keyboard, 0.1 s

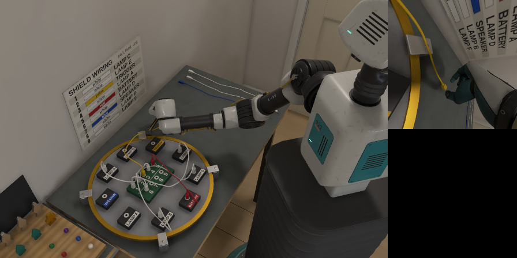R -124 1101 1104, 34 88 33, -74 4 67, 13, tips 15 27 125, 15 67 125, 6 43 75, -10 41 66, -22 39 59. Base. Camera 1142, 0 72 69, 100 0 0

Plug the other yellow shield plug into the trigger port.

> d1 f2 w1 q1
